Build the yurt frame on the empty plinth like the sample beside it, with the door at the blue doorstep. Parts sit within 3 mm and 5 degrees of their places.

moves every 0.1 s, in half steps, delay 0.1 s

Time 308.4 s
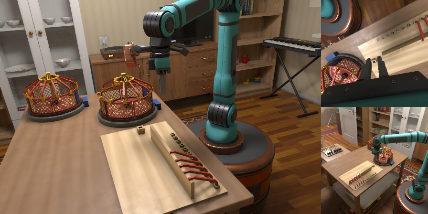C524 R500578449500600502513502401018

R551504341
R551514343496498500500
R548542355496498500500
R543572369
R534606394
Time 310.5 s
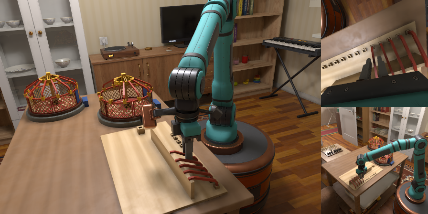C524 R515614403500600500519500402018

R498510504
hold
hold
R500500502498500500482
hold
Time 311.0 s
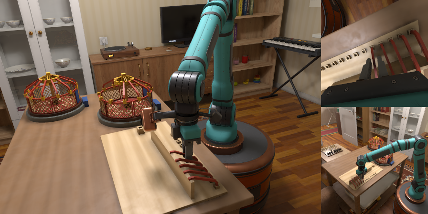C524 R514615403500600500518500402011

hold
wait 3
R500488502
R500470502
R498430506500498500500
R491394511500492500500
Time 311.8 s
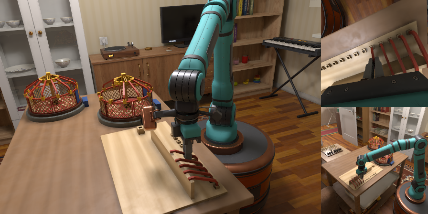C524 R515612403500600500519500402005

R478366529500478500500
R463360547500462500500
R445372572500442498500
R429396591500426500500
R416432606500414500500
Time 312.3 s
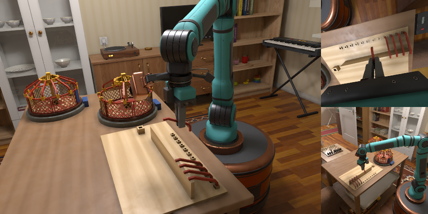C524 R507583413500600500545500411005

R410464614500406500500
R405488620502402500500
R405498620500400502500
R407500622500400502500
R407500622500400502500
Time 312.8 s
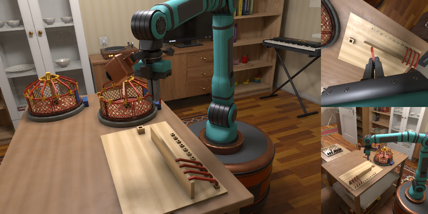C524 R487577438500600500594499465005

R405500622500400502500
R405502620502400500500
R405502620502400500500
R405500620502400500500
R405500620500400500500
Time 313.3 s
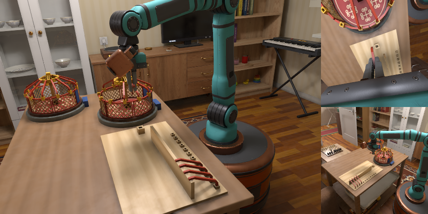C524 R466577465500600500591500541005

R405500620500400500500
R405502620500400502500
R405502620502400502500
R405502618502402502500
R410502612502408500500
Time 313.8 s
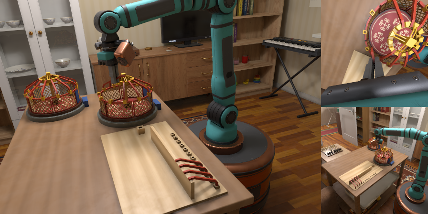C524 R445576491500600499535501594005

R425508593502424500500
R447516568502444500500
R469528538502468502500
R487536517
R496530506
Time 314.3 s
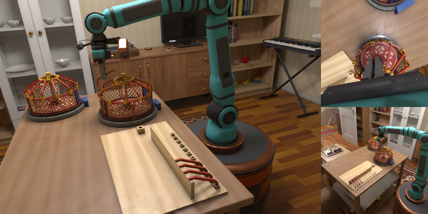C524 R431579507500600500489500599005

hold
hold
hold
R498508502500500498500
R498514500
R498522500
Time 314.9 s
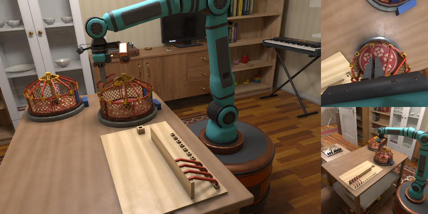C524 R431583508500600500488500599005

R500522502
R500522504
R500520504
R500520502
R500518502
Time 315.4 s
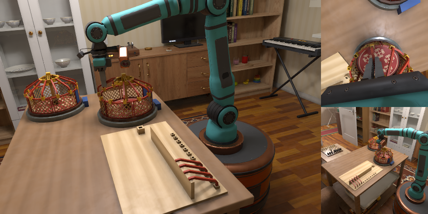C524 R431587507500600500488500599005

R500514502
hold
hold
hold
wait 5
R500502504500500500513
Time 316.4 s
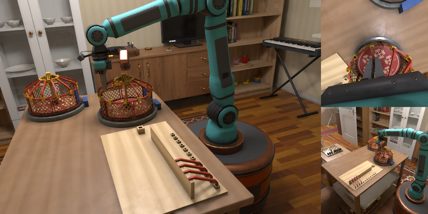C524 R431589507500600500488500599005

hold
hold
hold
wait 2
R498484502
R498464502
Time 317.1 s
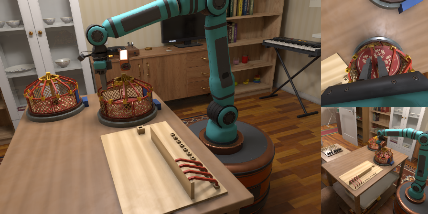C524 R431589507500600500488500599018

R500436502
R502422498
R515436481500498500500
R533466458
R558490424500494500500
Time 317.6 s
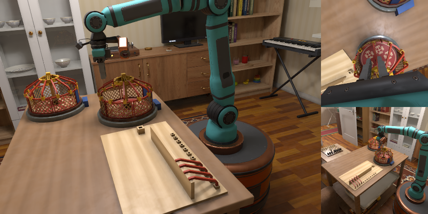C524 R434575504500600501487499599018

R579498399500494500500
R593500382500492500500
R599502377498492498500
R599502373498492498500
R599502371498492498500
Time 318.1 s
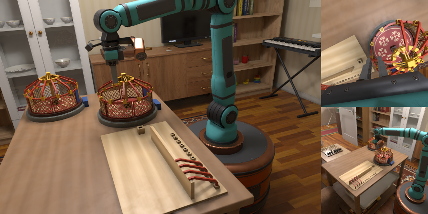C524 R454575478500600501482499598018

R599502371498492500500
R599502373498490500500
R601500373498490498500
R599500373498492498500
R599500371496492498500
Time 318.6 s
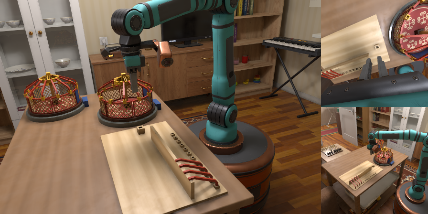C524 R477575449500600502476498597018

R599502371496492498500
R601502371498492498500
R599504371498492500500
R599512373498492500500
R597528375498492500500
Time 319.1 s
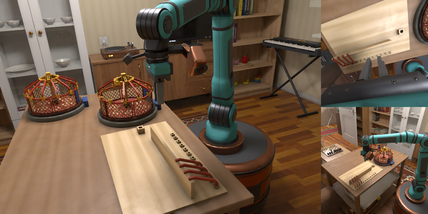C524 R499576420499600501470499595018

R590560386498492498500
R579592397498492498500
R562620420
R546628441498496498500
R526606466
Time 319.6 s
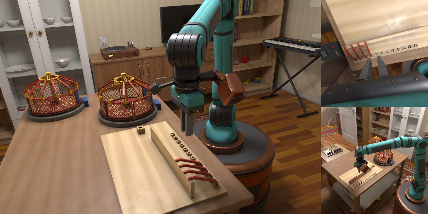C524 R516596398500600501465499594018

R511572485
R502534498
hold
hold
hold
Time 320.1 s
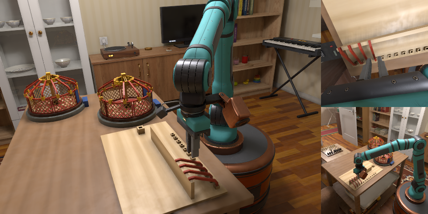C524 R518605396500600500465500594018

R498510502
R498518502
R498530502
R500534502
R500534502
R500530502
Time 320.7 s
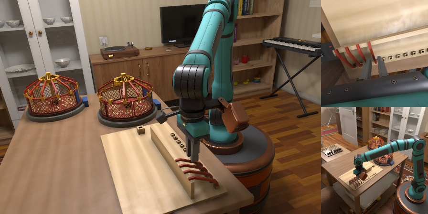C524 R518610396500600500465500594018

R500526502
R500520502
R498512502
hold
hold
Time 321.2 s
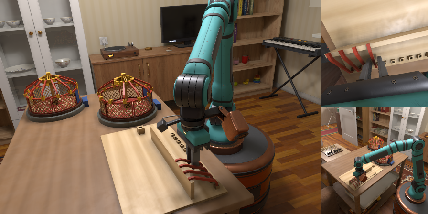C524 R517615396500600500465500594018

R500500502500500500482
hold
hold
hold
hold
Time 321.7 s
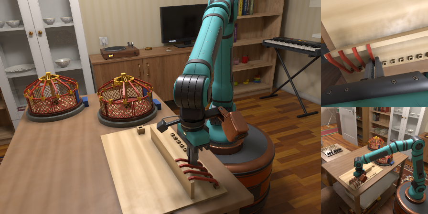C524 R517615396500600500465500594005

hold
R500486504
R500466504
R498422504
R496382506498502500500
R484354521498514500500
R469356544500528500500
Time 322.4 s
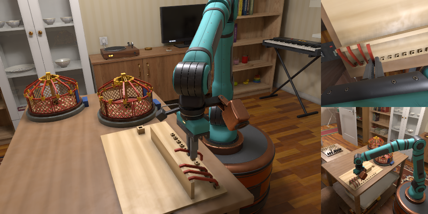C524 R517600396500600500466500594005

R440388578500554500500
R418428607502574500500
R403466627500588500500
R398488635500592500500
R396500637502594502500
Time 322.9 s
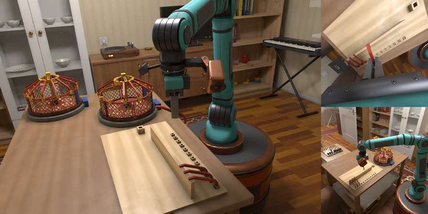C524 R502580416501600500515500599005

R396502637502596502500
R396502635502596502500
R396502637500596500500
R396502637502594500500
R396504637502594500500
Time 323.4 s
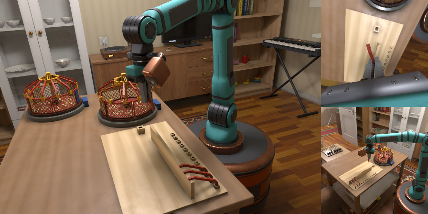C524 R479580446501600499578500562005

R396502637502596502500
R396502637502596502500
R396502637502594502500
R400504631502590502500
R416504610502576502500
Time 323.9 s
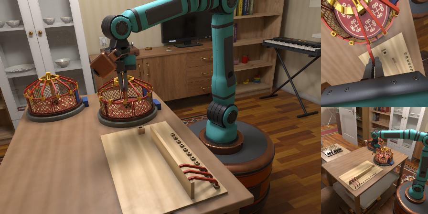C524 R455580476501600499600499493005

R438506582502556500500
R463518547502532500500
R480528523502514500500
R493524508
hold
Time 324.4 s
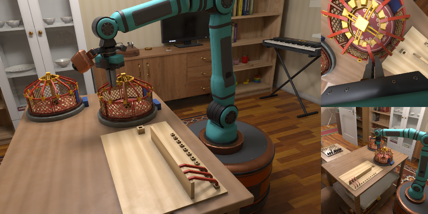C524 R445583489500600500592500460005

R500504504
hold
hold
R498506502
R498510500
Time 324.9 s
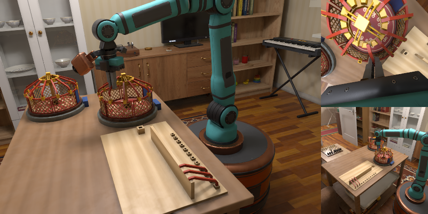C524 R445584490500600500592500460005

R498514500
R500516502
R500518504
R500518504
R498518502
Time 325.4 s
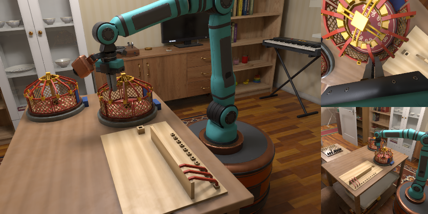C524 R445587489500600500592500461005

R498518502
R500514502
hold
hold
hold
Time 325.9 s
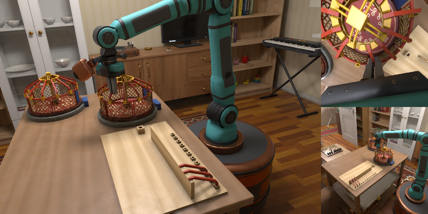C524 R445590489500600500592500460005

hold
R498502504500500498513
hold
hold
R500500502
hold
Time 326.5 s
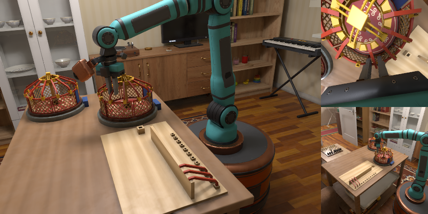C524 R445590489501600500592499460018

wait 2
R500484504
R500466504
R500442502
R502432498498502500500
R513446481498506500500
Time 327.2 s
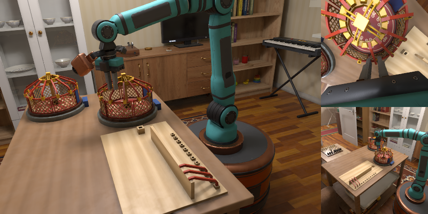C524 R445581489501600500592499460018

R531472460500510500500
R555494428500518500500
R575500401500524500500
R589500382500528500500
R593500374500528500500
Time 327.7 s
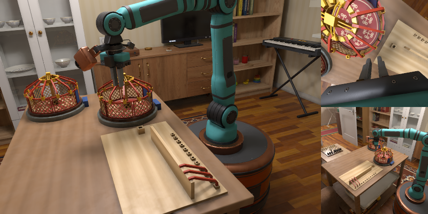C524 R458577472500600500585500448018

R595502372498528500500
R597502373498530500500
R597502373498530500500
R597500373498530500500
R597500371498530498500
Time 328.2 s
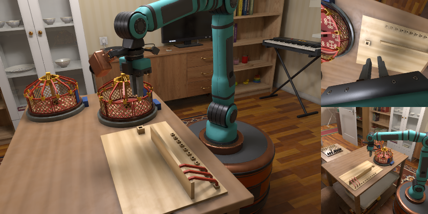C524 R480577443499600501571501430018

R597500371498530498500
R597502371498530498500
R595502372498530500500
R597508373498530500500
R595520374498528498500
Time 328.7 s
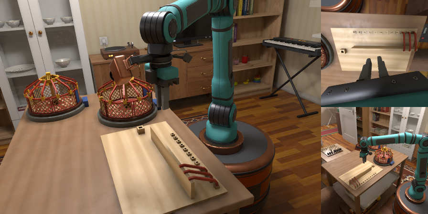C524 R502578414499600500552501415018

R589550382498526498500
R578582395500524498500
R562612418500520498500
R546624439498514498500
R526602468498508500500
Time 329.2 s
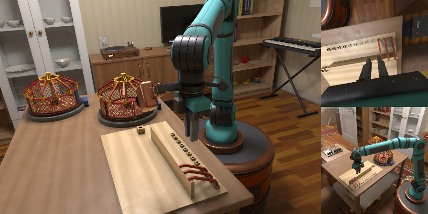C524 R519596391500600501537501407018

R511568487498504500500
R502532498
hold
hold
hold
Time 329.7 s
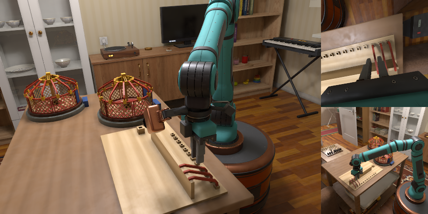C524 R520605389500600500535500407018

hold
hold
hold
R498498502
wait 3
R500508502
R498518502
R498528502
R498534502
R500534502
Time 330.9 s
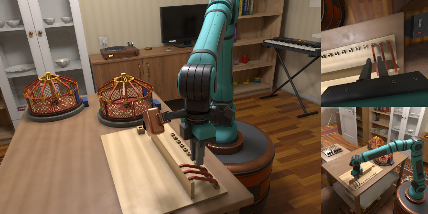C524 R520608389500600500535500407018

R500532504
R500526502
R500520502
hold
hold
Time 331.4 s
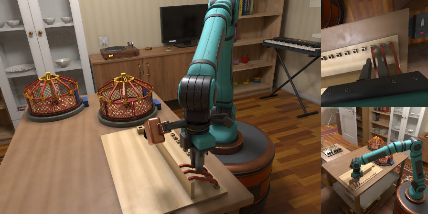C524 R520615389500600500535500407018

hold
R498500504500500500482
hold
hold
R500500502
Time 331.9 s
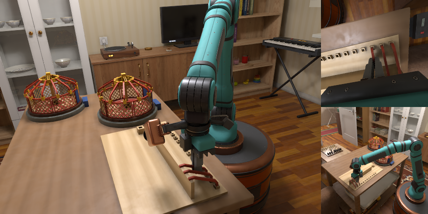C524 R520615389500600500535500407005

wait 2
R500488502
R500470502
R500428504
R498388506
R490358521500498500500
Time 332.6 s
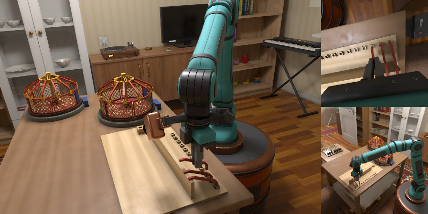C524 R520604389500600500535500407005

R483350539500494500500
R473360570500488500500
R461378595500484500500
R451412623500482498500
R444446638500478500500
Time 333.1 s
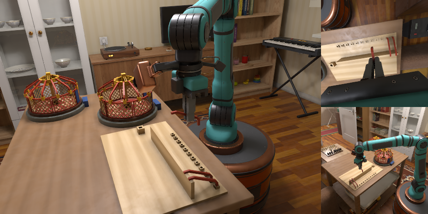C524 R513575405500600500544500410005

R441476648500476500500
R439490650502476500500
R439498652502476500500
R439502652502476502500
R439502654500476502500
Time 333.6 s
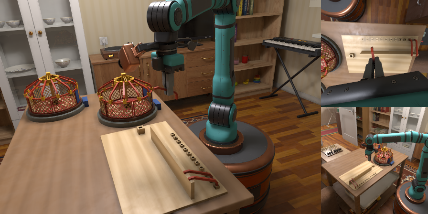C524 R500571438501600500560500420005

R437502652500476502500
R437502652500476500500
R437502652502476500500
R437502654502474502500
R437502654502474502500
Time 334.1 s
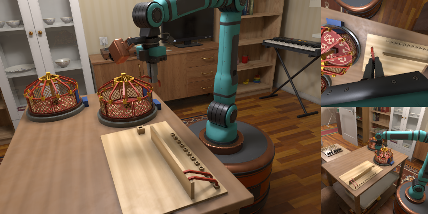C524 R486571472501600499574499433005

R437502654502476502500
R437502654502476500500
R437502654502476500500
R437502654502476500500
R439502652502476502500
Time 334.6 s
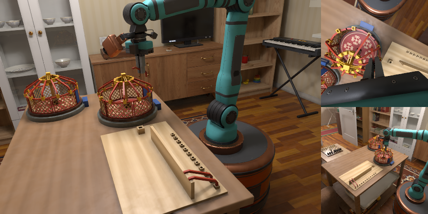C524 R473571506501600499586499448005

R442508644502476502500
R449532621502480500500
R462558590502486500500
R476568552
R488560525
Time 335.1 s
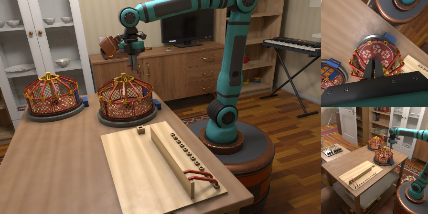C524 R463579530500600500592500460005

R495536510
hold
hold
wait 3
R500504502
hold
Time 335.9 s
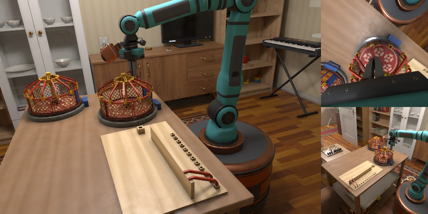C524 R462583531500600500592500460005

hold
R498502504
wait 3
R498504502
R498508502
R498514502
